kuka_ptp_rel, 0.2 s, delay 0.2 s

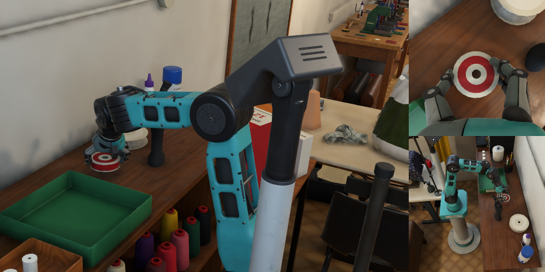R joints 3 8 104 30 36 99, 483 -152 54, 40 -42 -81, -62 -78 10, 73, tips 0 -46 122, 19 28 123, 0 42 123, -19 39 123. Camera -227 869 669, 36 -84 -40, -90 -42 7

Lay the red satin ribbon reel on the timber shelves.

GRIP(57.8)
